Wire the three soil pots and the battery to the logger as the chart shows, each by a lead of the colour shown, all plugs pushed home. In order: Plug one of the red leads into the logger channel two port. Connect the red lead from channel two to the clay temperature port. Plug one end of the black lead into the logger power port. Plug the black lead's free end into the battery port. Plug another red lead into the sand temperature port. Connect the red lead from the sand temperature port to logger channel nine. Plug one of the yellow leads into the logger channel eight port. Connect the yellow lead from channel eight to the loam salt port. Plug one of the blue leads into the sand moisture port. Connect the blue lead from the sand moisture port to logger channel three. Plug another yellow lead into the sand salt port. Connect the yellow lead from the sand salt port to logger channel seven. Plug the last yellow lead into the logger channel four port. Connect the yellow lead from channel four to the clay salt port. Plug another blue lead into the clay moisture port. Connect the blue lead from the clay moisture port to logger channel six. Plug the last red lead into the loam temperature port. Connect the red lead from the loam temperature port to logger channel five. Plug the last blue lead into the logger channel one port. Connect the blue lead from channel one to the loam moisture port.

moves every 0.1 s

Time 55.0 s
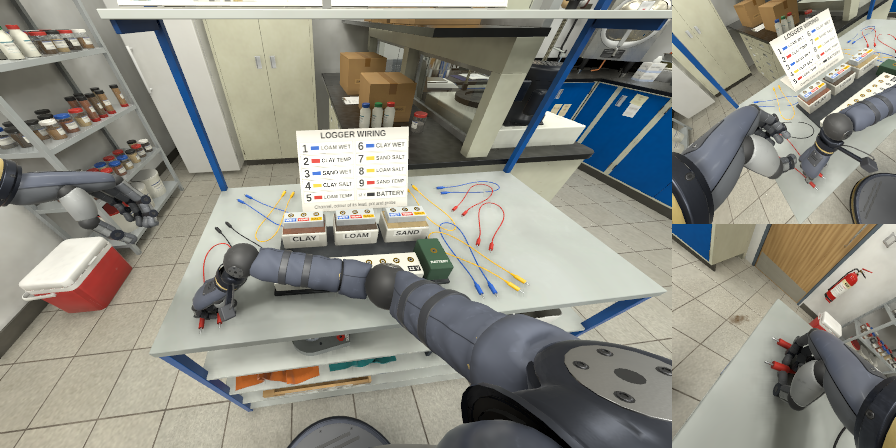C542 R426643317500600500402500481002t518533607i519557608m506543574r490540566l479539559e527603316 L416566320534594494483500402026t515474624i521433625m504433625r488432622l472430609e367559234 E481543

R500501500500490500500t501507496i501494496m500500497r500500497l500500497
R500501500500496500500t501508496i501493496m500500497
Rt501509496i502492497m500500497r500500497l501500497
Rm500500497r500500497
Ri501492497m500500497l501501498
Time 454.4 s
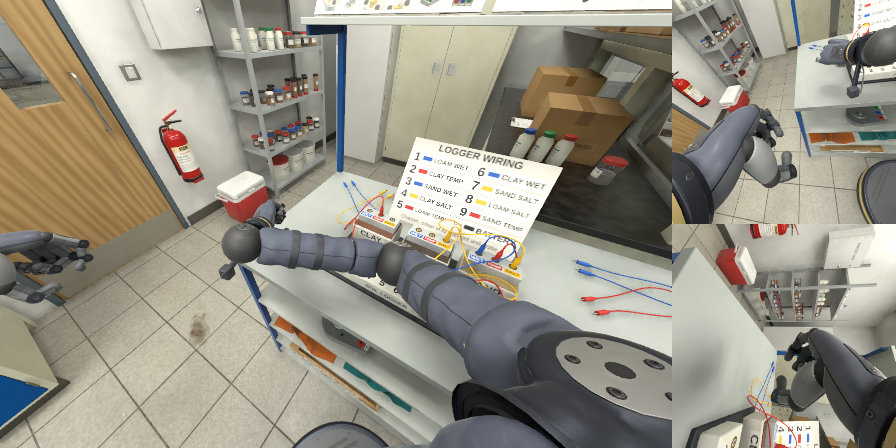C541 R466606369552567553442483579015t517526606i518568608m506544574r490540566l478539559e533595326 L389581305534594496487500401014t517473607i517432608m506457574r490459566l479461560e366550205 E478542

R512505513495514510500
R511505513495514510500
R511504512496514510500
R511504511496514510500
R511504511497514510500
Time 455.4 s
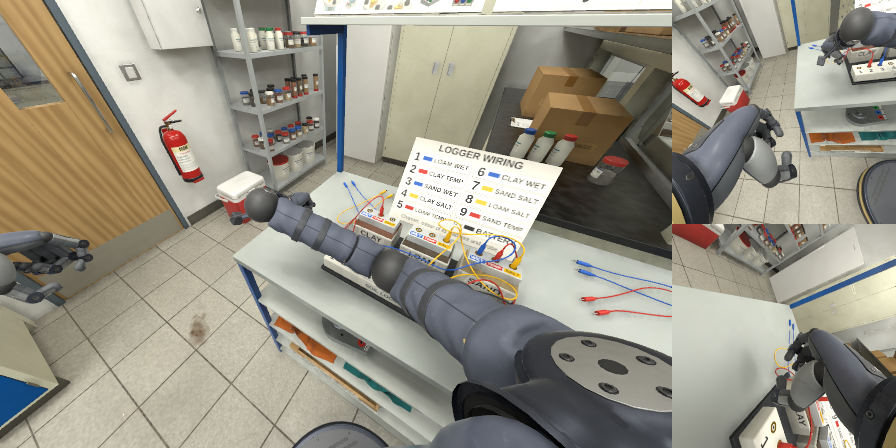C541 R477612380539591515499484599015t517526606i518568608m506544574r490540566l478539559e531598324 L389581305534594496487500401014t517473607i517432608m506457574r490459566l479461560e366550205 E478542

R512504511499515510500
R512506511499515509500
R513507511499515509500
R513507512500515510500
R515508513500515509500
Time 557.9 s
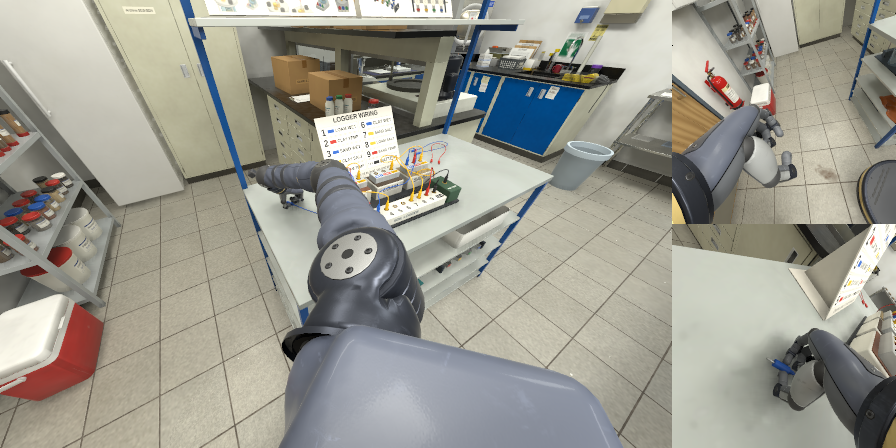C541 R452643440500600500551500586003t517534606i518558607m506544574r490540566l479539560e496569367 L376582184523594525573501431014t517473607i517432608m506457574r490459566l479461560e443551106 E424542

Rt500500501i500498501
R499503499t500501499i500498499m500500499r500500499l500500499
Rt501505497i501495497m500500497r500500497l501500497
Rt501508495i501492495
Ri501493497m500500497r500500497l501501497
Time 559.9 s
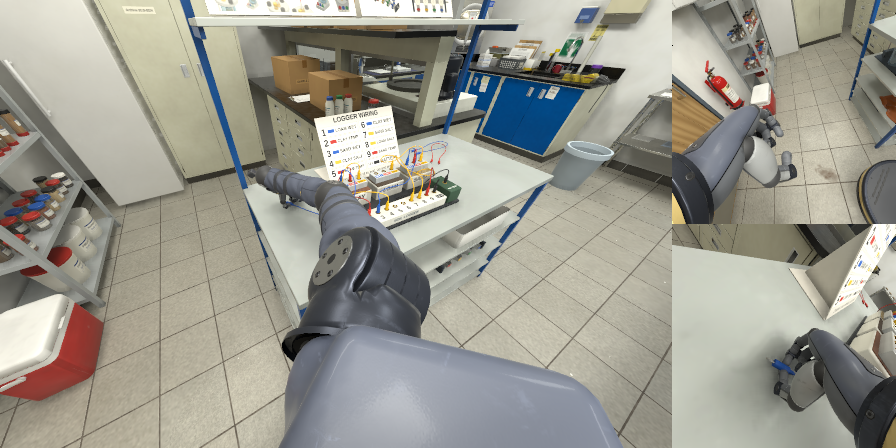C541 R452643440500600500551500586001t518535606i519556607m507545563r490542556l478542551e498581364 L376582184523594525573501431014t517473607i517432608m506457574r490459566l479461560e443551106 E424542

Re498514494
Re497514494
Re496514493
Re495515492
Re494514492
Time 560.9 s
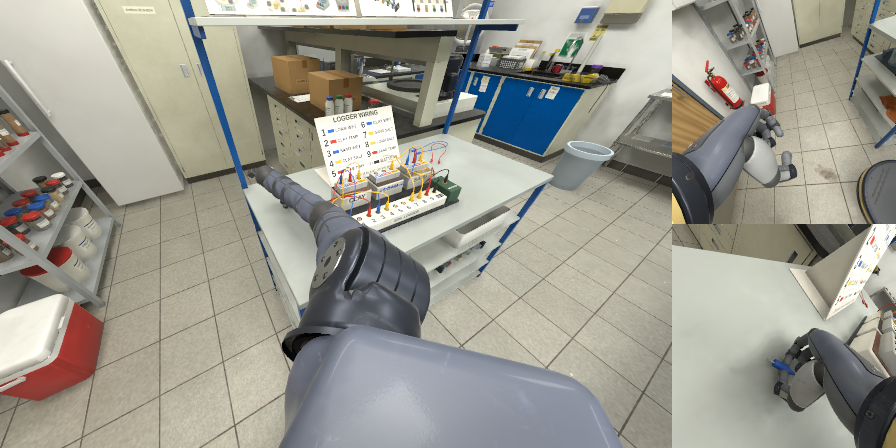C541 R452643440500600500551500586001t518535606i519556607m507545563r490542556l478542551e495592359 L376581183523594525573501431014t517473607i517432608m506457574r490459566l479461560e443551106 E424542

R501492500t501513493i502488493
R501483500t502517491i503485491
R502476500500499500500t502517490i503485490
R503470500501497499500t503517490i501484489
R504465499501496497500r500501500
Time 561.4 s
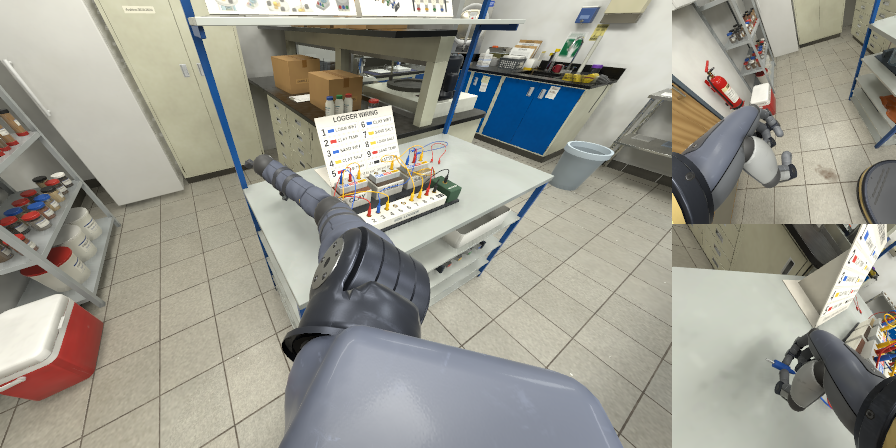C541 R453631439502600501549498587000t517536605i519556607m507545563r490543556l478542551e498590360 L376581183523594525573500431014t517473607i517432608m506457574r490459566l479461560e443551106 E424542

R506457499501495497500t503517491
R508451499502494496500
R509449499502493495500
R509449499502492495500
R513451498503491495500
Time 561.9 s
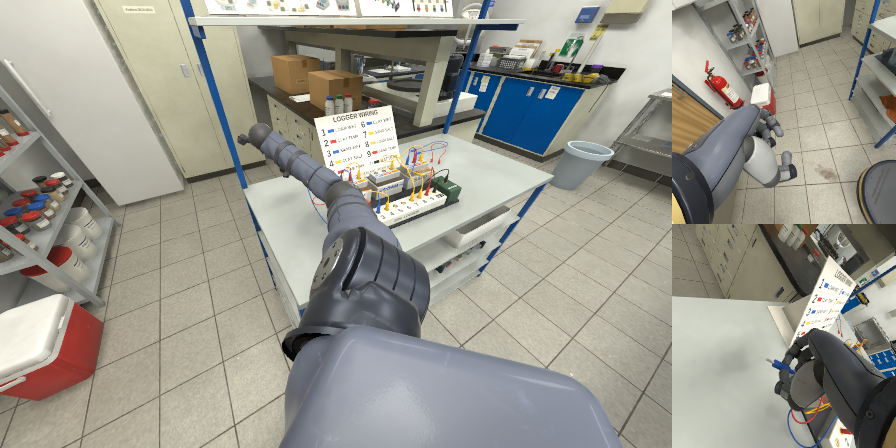C541 R458604439509599506537491593000t517536605i519556607m507545563r490543556l478542551e505581365 L376581183523594525573500431014t517473607i517432608m506457574r490459566l479461560e443551106 E424542

R520456498503489493500
R525463497504487492500
R527470496504485492500e535491499
R527476496504485491500
R528482496505485491500
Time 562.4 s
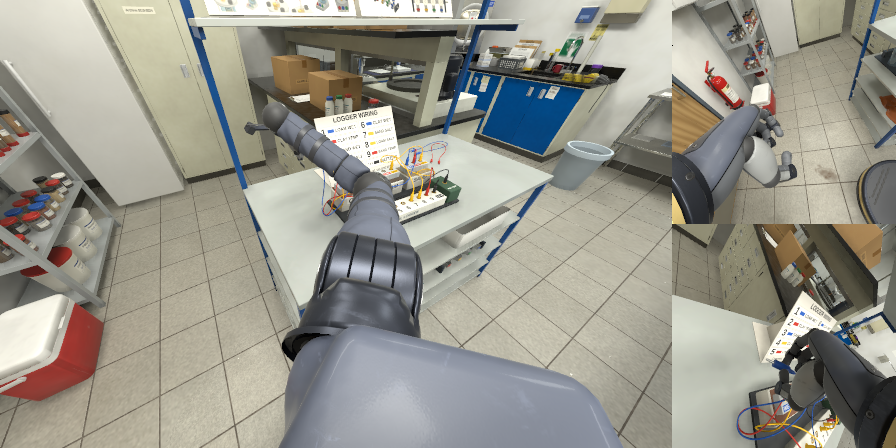C541 R472586438522596519508479597000t517536605i519556607m507545563r490543556l478542551e522576366 L376582183523594525573501431014t517473607i517432608m506457574r490459566l479461560e442551106 E424542

R530487496505485491500
R532489496505486491500
R533491496505486490500
R533494496505486490500
R532496496504486491500
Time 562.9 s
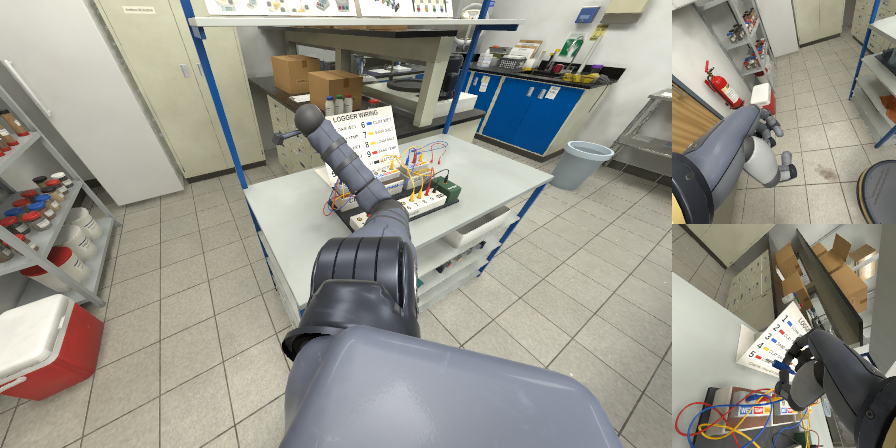C541 R491581436530589536477471593000t517536605i519556607m507545563r490543556l478542551e533590357 L376582183523594525573500431014t517473607i517432608m506457574r490459566l479461560e443551106 E424542

R532497496504486491500
R532498496505485491500
R533498496505485491500
R533499496505486490500
R533501496505485490500
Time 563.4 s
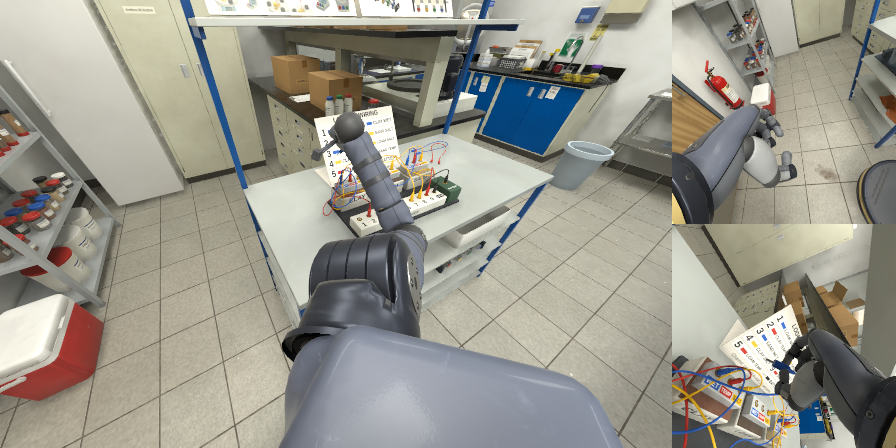C541 R509580435533579553447469579000t517536605i519556607m507545563r490543556l478542551e543600346 L376582183523594525573500431014t517473607i517432608m506457574r490459566l479461560e443551106 E424542

R533502496505485491500
R534502496505486491500
R534503496505486491500
R534503495504485491500
R534504496504485491500
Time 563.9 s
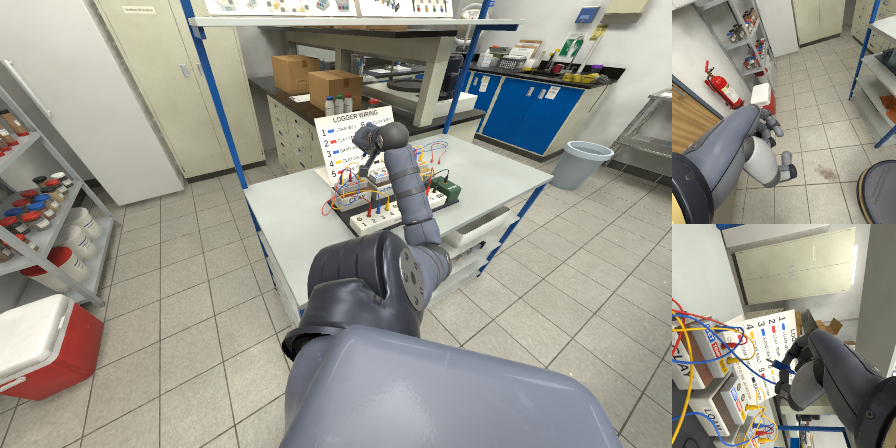C541 R528581433528568568422475557000t517536605i519556607m507545563r490543556l478542551e555604334 L376582183523594525573500431014t517473607i517432608m506457574r490459566l479461560e443551106 E424542

R534505496505485491500
R534507496505485491500
R535508496505485491500
R535510496505485491500t504516492
R534513497505486491500
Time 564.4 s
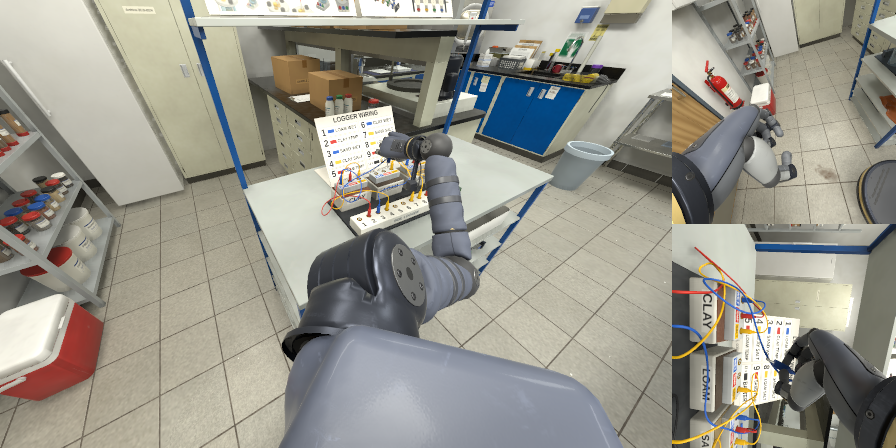C541 R547585432517556581406485530000t518536605i519556607m507545563r490543556l478542551e565603324 L376582183523594525573500431014t517473607i517432608m506457574r490459566l479461560e443551106 E424542

R534519497505486491500
R534526497505486491500
R530536497504487492500
R524543497503490494500
R517540498502493495500
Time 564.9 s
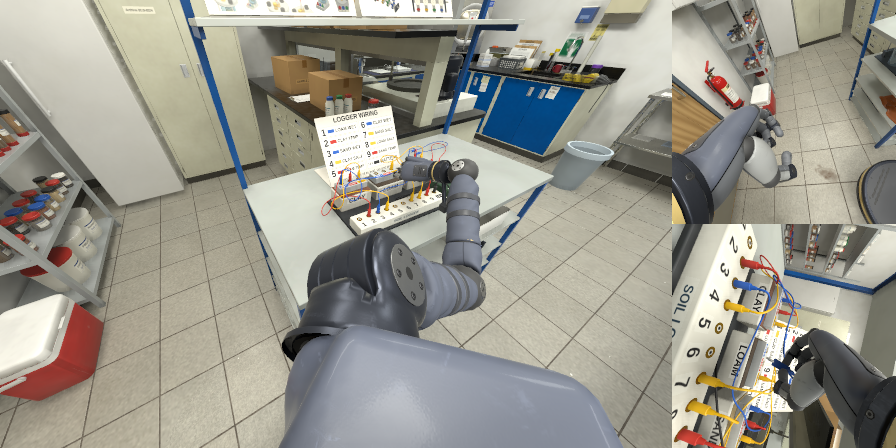C541 R562603430505548587400497507000t519536606i519556607m507545563r490543556l478542551e566605319 L376582183523594525573501431014t517473607i517432608m506457574r490459566l479461560e443551106 E424542

R511532499501495496500
R506521500501497498500
R504513500
hold
hold
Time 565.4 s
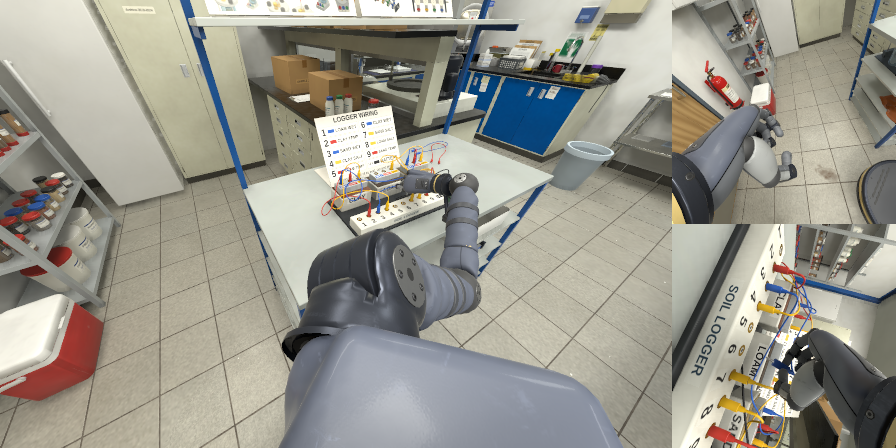C541 R565612430503547588400500503000t519536606i519556607m507545563r490543556l478542551e565607318 L376582183523594525573500431014t517473607i517432608m506457574r490459566l479461560e443551106 E424542

R500500500
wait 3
Rt502516491i504483488
hold
R499499499
hold
hold
R500500500500499500500
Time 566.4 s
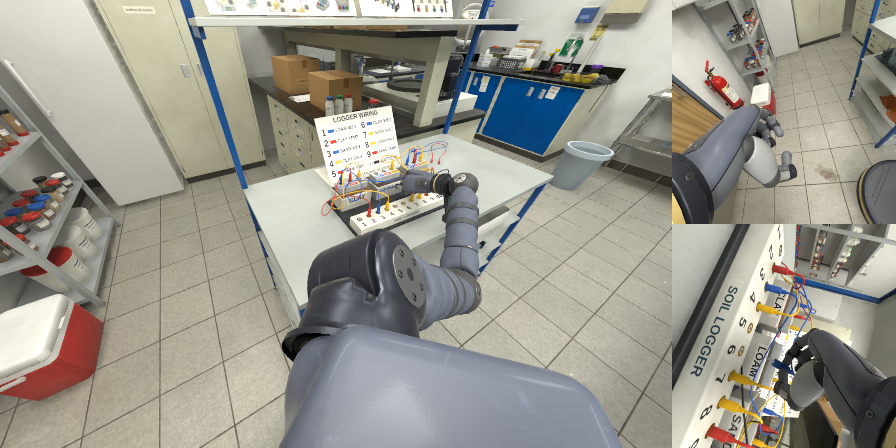C541 R565611430503547588400500503000t519536606i519556607m507545563r490543556l478542551e565607318 L376582183523594525573500431014t517473607i517432608m506457574r490459566l479461560e443551106 E424542

hold
R500501501501500500500
R500504500504500499500
R500509500508500499500
R499512500511500499500
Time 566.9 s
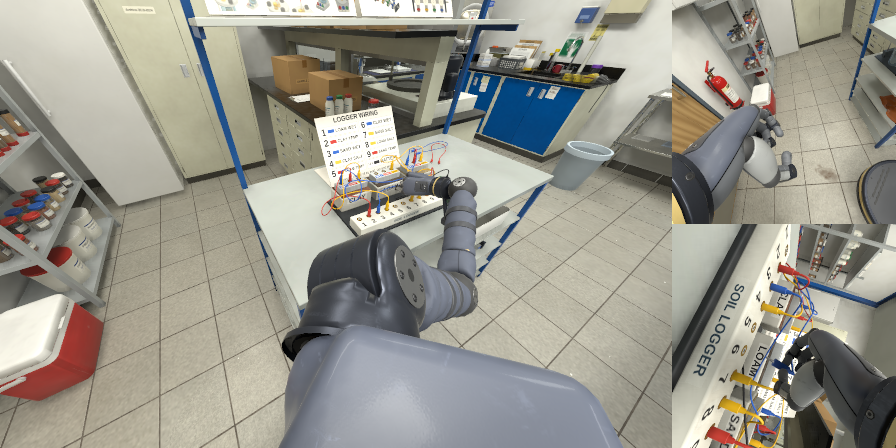C541 R565613431502541591400500502000t519536606i519556607m507545563r490543556l478542551e563609317 L376582183523594525573500431014t517473607i517432608m506457574r490459566l479461560e443551106 E424542

R499514500513500499500
R499512501512500499500
R500511501509500499500
R500509500
R500507500
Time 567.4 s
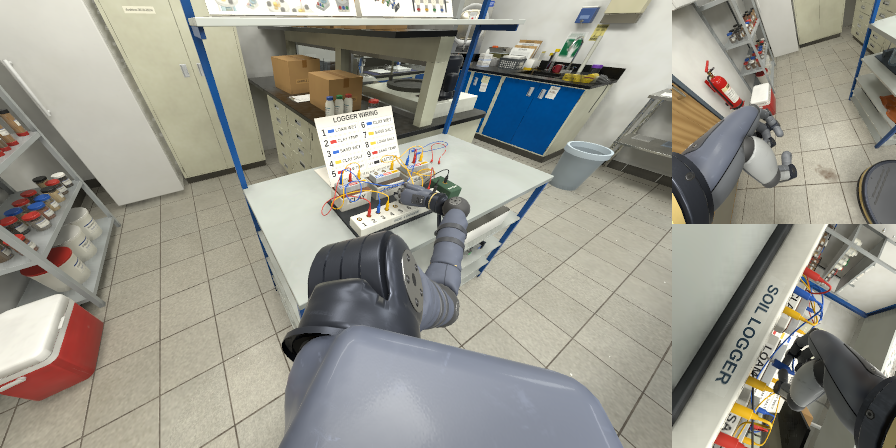C541 R564619431503524597400502503000t519536606i519556607m507545563r490543556l478542551e556616315 L376582183523594525573500431014t517473607i517432608m506457574r490459566l479461560e443551106 E424542

R500505500
R500504500
R500504500
R500503500t501516492
R500503500
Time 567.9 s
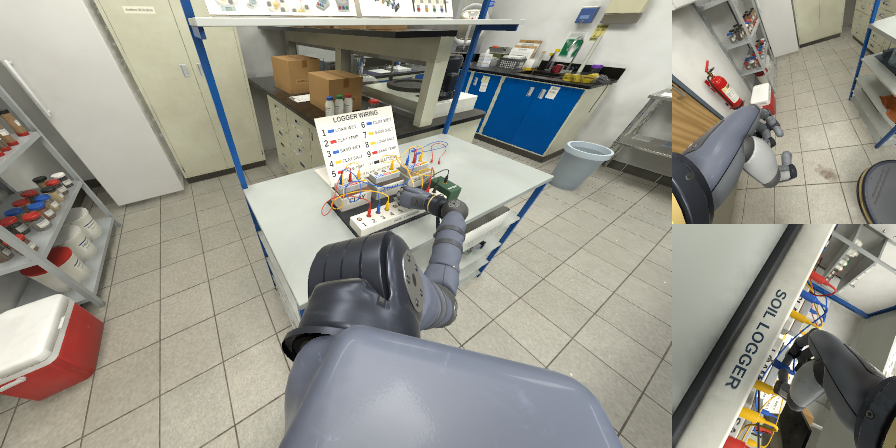C541 R564621431503524597400502503000t518536606i519556607m507545563r490543556l478542551e555617315 L376582183523594525573500431014t517473607i517432608m506457574r490459566l479461560e443551106 E424542

R500503499
R501503497
R501503495
R501504496
R501504497
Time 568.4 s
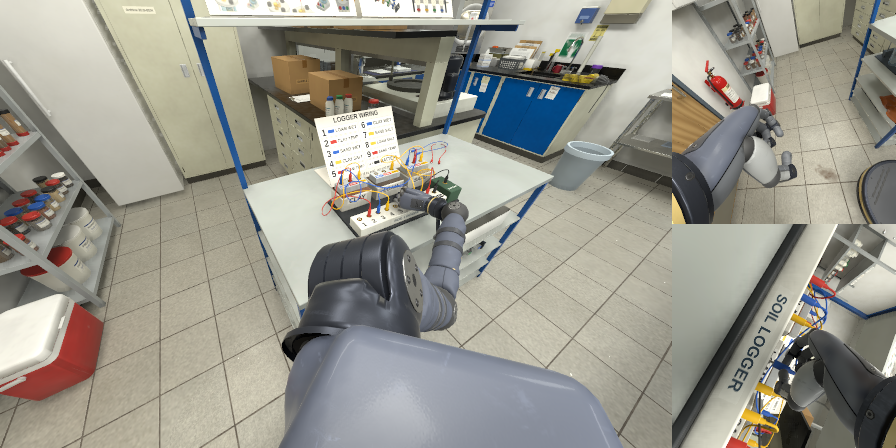C541 R564622430503524597400501503000t518536606i519556607m507545563r490543556l478542551e555618314 L376582183523594525573500431014t517473607i517432608m506457574r490459566l479461560e443551106 E424542

hold
hold
R501503499
hold
hold
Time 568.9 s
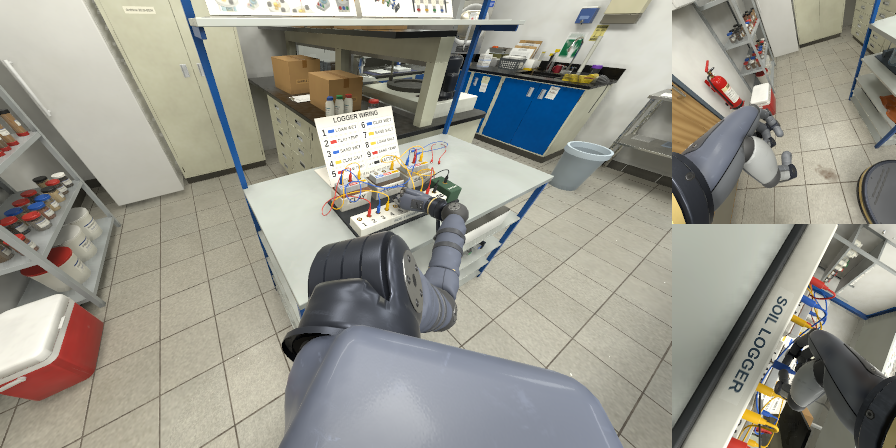C541 R564622429503524597400501503000t517536606i519556607m507545563r490543556l478542551e555618314 L376582183523594525573500431014t517473607i517432608m506457574r490459566l479461560e443551106 E424542

R501504499
R502506499
R502509499
R502509500
R502509500
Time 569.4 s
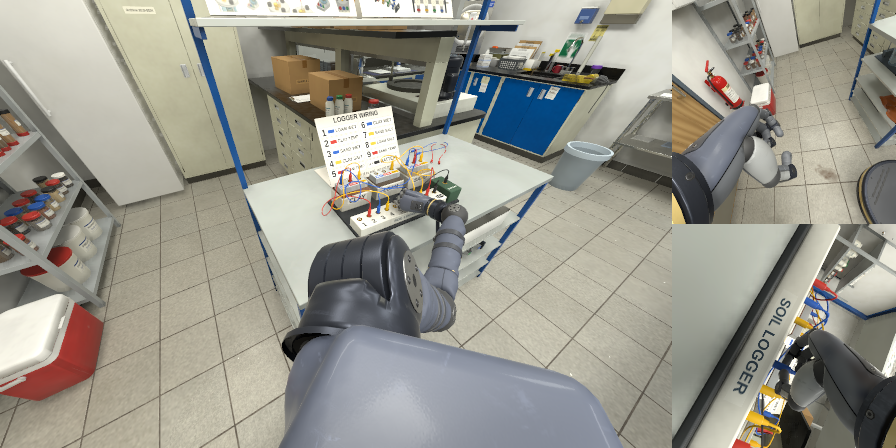C541 R564624429503524597400501502000t517536606i519556607m507545563r490543556l478542551e555618314 L376582184523594525573500431014t517473607i517432608m506457574r490459566l479461560e443551106 E424542

R502510500
R502510501
R502510502
R503510501
R504511499
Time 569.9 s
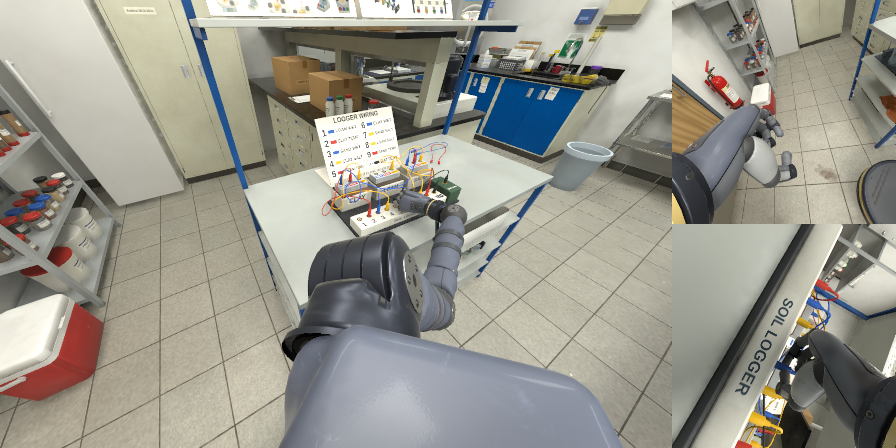C541 R564624430503523597400501502000t516536606i519556607m507545563r490543556l478542551e555618315 L376582184523594526573501431014t517473607i517432608m506457574r490459566l479461560e443551107 E424542

R504511498
R503512497
R501509498
R501510498
R501510499
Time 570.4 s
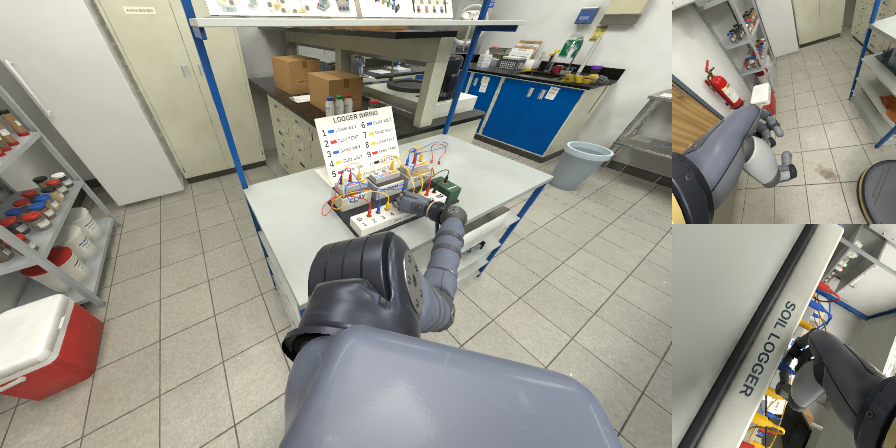C541 R564625430503523597400501503000t516536606i519556608m507545563r490543556l478542551e554618314 L376582184523594525573501431014t517473607i517432608m506457574r490459566l479461560e443551106 E424542

R502511500
hold
hold
R502507500t504512494i503486491
R502504500t501504498i501495497
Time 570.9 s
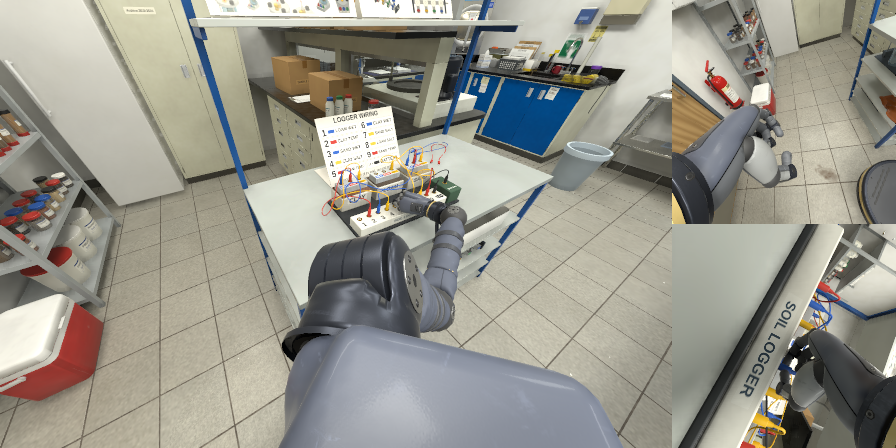C541 R564625430503524597400501502000t516536606i519556608m507545563r490543556l478542551e554618314 L376582184523594525573501431014t517473607i517432608m506457574r490459566l479461560e443551106 E424542

R502503500t500499500i500501500
Rt500498500i500502500
Rt500496501i500503500
R501501500t500495501i500503499
R500497495t501496500i499506500m500499505r500498503l501498503
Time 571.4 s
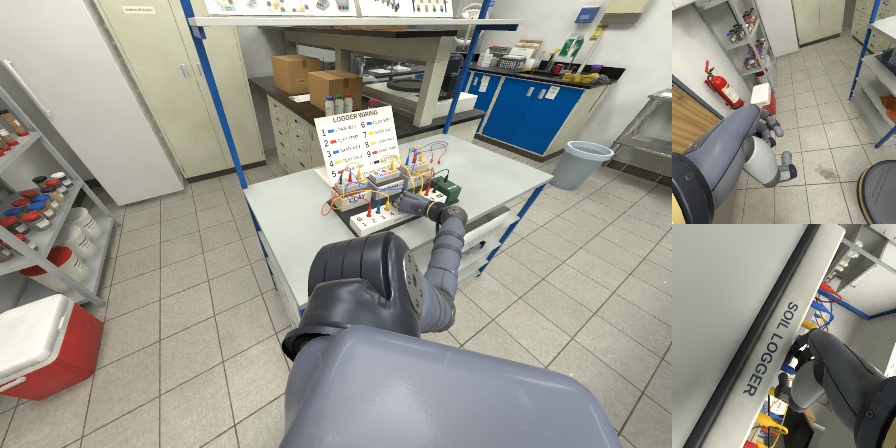C541 R565626429503524597400501503007t515531607i518561607m507545563r490543556l478542551e554618313 L376582183523594525573500431014t517473607i517432608m506457574r490459566l479461560e443551106 E424542

R499494489i499506500m500499506r500499503l500499503
R499491484t502499499i500503500m500500506r500498507l501498505
R500488480t501499500m500500506r500500504l500499503
R500481479i500499500m500500505r500500504
R499472480r500500502l500500502
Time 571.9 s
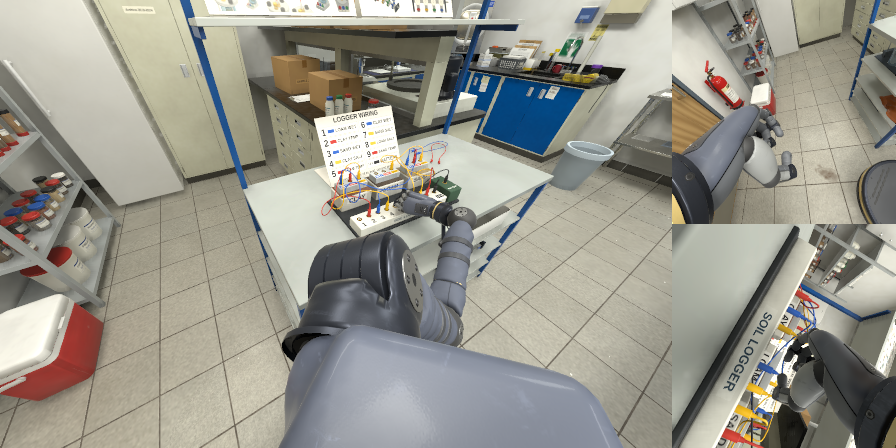C541 R564618419503524597400502503010t517529606i518565608m507544573r490541563l478540556e556620305 L376582183523594525573500431014t517473607i517432608m506457574r490459566l479461560e443551106 E424542

R499461484m500500502r500500502
R499453489
R499457494r500499501l501500501
R500467496r500499501l501500501
R500482499
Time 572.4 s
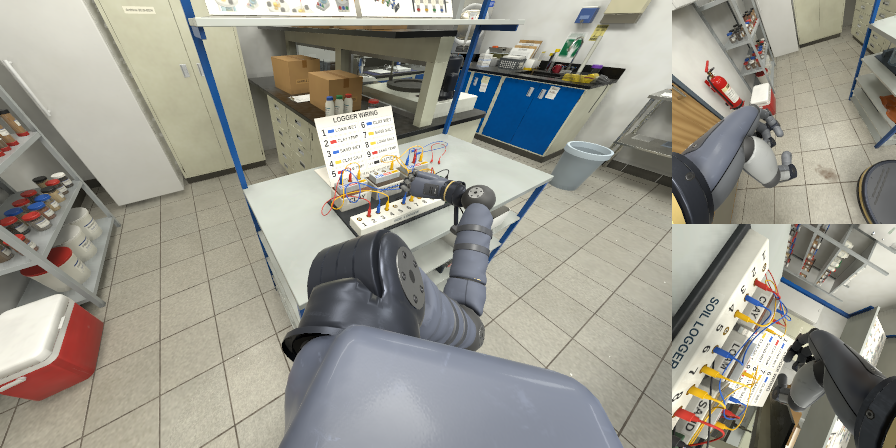C541 R564597414503524597400502503010t517529606i518565608m507544574r490540565l479540559e563615302 L376582183523594525573500431014t517473607i517432608m506457574r490459566l479461560e443551106 E424542

R500494500r500500501l500500501
hold
hold
R500501500
hold
R500501500
hold
R500501500
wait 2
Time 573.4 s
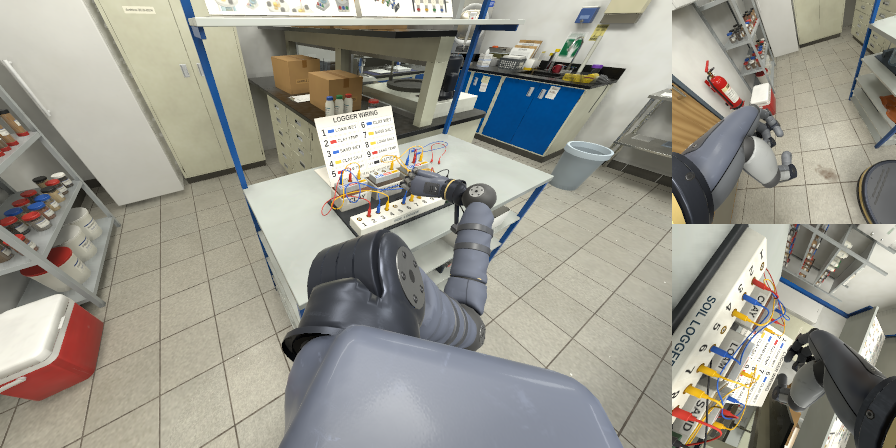C541 R564597414503524597400502503010t517529606i518565608m507544574r490541566l478540559e563615302 L376582183523594525573500431014t517473607i517432608m506457574r490459566l479461560e443551106 E424542

hold
R500492500499502502500t500497500i499503500
R499482501496506505500
R498476501494509507500t500497500
R497474501493511509500i500501500
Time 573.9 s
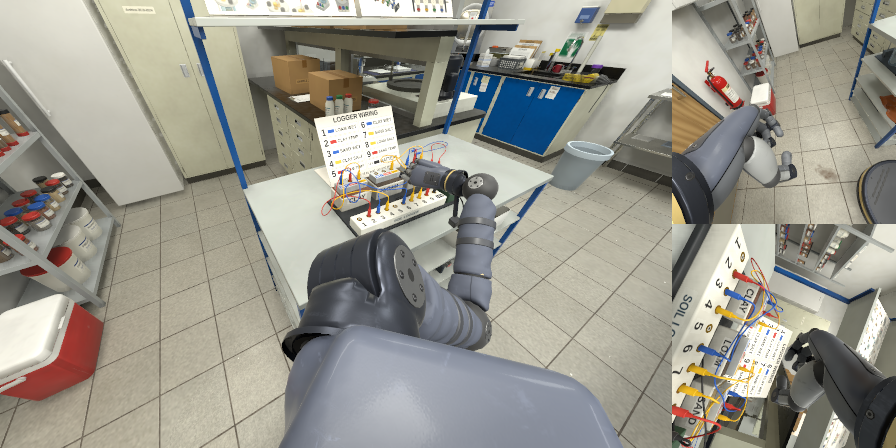C541 R564589414511532594401494513015t517526606i517568608m507544574r490541566l478540559e565613303 L376582183523594525573500431014t517473607i517432608m506457574r490459566l479461560e443551106 E424542

R496477501493512510500
R496483501494512510500
R497489502493512509500
R497491502493512509500e501497506
R497493502493512510500
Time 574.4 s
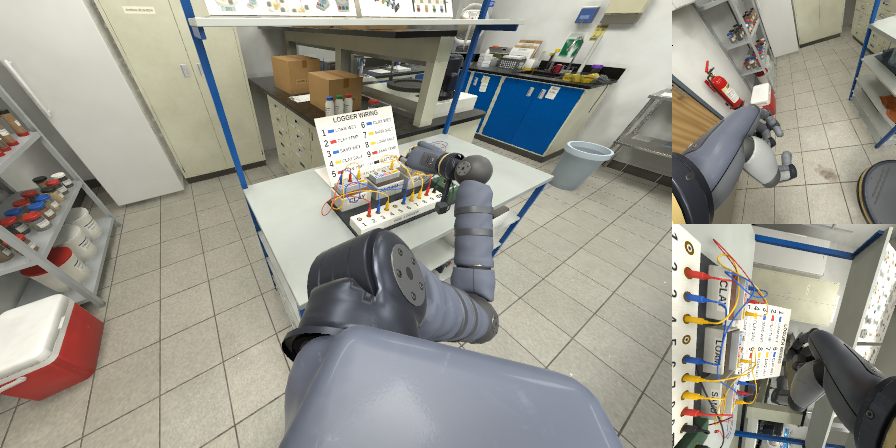C541 R563582415524547585409480537015t517526606i517568608m507544574r490541566l478540559e568610305 L376582183523594525573501431014t517473607i517432608m506457574r490459566l479461560e443551106 E424542

R497495502493511510500
R497496502494509508500
R498497501496507506500
R499499500498504503500
hold
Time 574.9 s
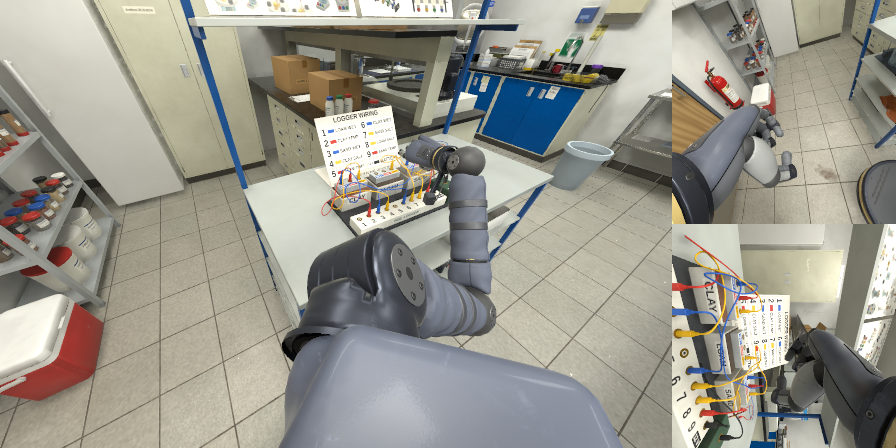C541 R562581415529557577418473551015t517526606i517568608m507544574r490541566l478540559e568609308 L376582183523594525573500431014t517473607i517432608m506457574r490459566l479461560e443551106 E424542

hold
hold
B500500503
B502500511
B505500522
R498499500 L499500499 B508500533
